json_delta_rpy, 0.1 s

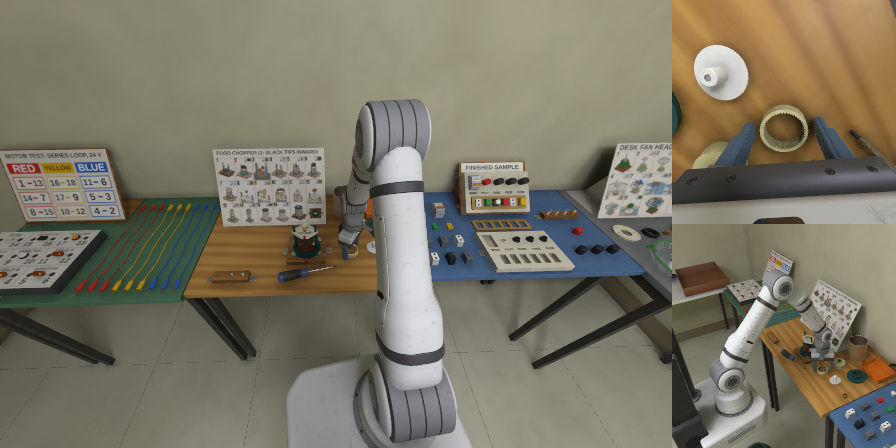R 539 -38 17, 0 0 -100, -75 66 0, 72. Base. Camera 3 133 710, 69 -15 -71, -21 -98 0

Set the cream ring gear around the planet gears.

{"arm": {"grip": 0.29}}
